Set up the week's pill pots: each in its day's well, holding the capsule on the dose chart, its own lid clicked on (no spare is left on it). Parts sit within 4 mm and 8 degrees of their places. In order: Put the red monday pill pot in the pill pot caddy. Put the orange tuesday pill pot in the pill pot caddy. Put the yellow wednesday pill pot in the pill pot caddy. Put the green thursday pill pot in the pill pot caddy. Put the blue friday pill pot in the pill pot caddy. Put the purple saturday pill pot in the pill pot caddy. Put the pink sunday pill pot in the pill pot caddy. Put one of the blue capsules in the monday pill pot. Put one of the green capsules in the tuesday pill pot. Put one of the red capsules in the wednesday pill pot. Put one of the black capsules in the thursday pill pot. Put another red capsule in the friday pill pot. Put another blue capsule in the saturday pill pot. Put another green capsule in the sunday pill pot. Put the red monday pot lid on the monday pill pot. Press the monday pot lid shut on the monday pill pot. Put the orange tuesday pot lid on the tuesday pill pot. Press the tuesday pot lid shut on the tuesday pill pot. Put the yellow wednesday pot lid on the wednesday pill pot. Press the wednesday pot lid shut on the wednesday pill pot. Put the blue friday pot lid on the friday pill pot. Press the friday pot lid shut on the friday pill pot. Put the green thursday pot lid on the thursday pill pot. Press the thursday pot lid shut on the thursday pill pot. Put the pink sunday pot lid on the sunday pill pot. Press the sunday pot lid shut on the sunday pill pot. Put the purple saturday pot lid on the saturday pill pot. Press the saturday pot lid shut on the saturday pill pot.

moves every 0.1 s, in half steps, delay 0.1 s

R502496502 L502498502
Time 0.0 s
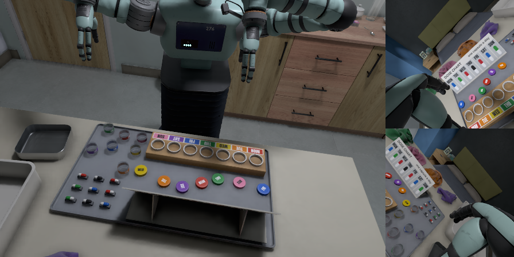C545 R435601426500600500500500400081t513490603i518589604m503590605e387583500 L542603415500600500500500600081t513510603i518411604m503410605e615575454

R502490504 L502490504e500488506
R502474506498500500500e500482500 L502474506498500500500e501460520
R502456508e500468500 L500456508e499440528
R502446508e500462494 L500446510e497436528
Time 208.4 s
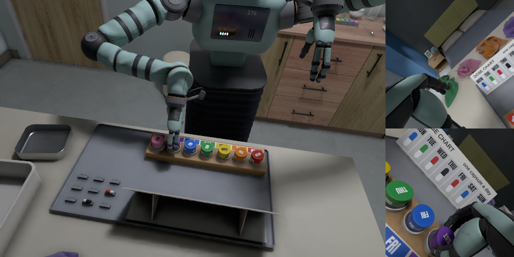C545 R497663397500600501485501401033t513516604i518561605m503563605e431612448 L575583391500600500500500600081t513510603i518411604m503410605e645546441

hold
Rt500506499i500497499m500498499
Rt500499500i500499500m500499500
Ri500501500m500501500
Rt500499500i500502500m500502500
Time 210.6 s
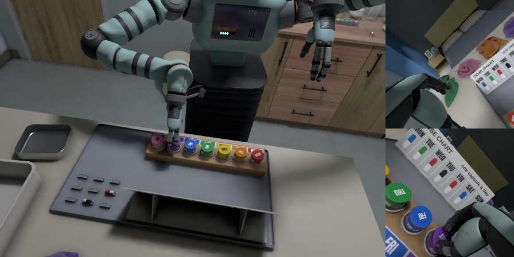C545 R497661398500600500485500401016t513526603i517554604m503555604e431611449 L575583391500600500500500600081t513510603i518411604m503410605e645546441

R498526500
R498516500t501508498i500495499m500499500
R498496502t501503500i500499500m500502501
R498484502t500493502i500506502m500505502
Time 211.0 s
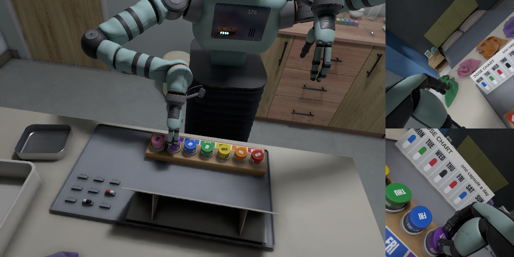C545 R497661398500600500485500401009t513530602i517551604m503552604e431611449 L575583391500600500500500600081t513510603i518411604m503410605e645546440

R498484502t499489502i500508501m500505501
Ri500505501
hold
R502496504
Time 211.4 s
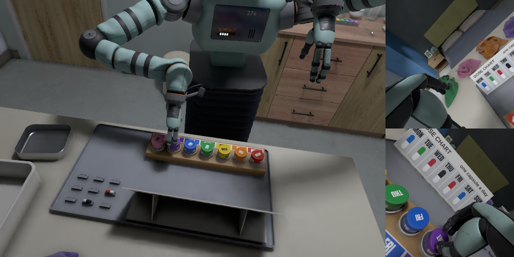C545 R497659397500600500485500401022t513522604i517557605m503557605e430610449 L575583390500600500500500600081t513510603i518411604m503410605e645546441

hold
hold
R502498500
R502498500
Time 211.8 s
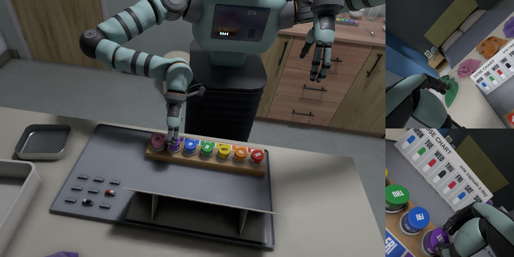C545 R497659398500600500485500401024t512521604i518558606m503558605e430610449 L575583391500600500500500600081t513510603i518411604m503410605e645546441

hold
hold
hold
R500478502e498482496
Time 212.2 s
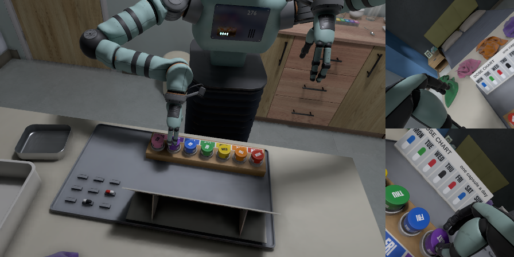C545 R497659397500600500485500401024t512521604i518558606m503558605e431610448 L575583391500600500500500600081t513510603i518411604m503410605e645546441

R498456502t500497500i500503499m500503500
R494430502t500491500i500509499m500509500
R488414504t500486500i500514500m500514500
R474428507t500483500i500517500m500517500
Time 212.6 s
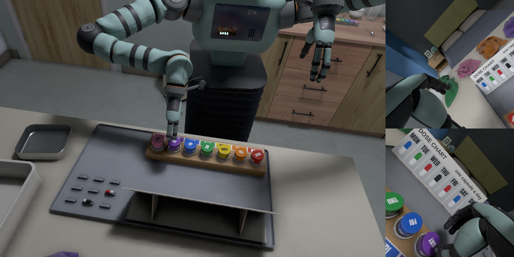C545 R496650397500600500485500401031t512518604i518561605m503561605e429603448 L575583391500600500500500600081t513510603i518411604m503410605e645546441

R462452507t500482500i500517500m500518500
R458480507t501482499i500514500m500518500
R462498507i500509500
R478502505i500507499
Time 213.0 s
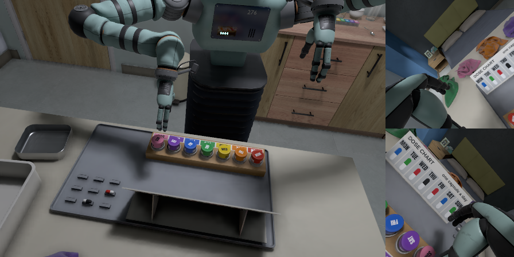C545 R489640398500600500485500401074t512496604i518582605m503583605e424594454 L575583391500600500500500600081t513510603i518411604m503410605e645546441

R494500502
Rt500499500
hold
hold
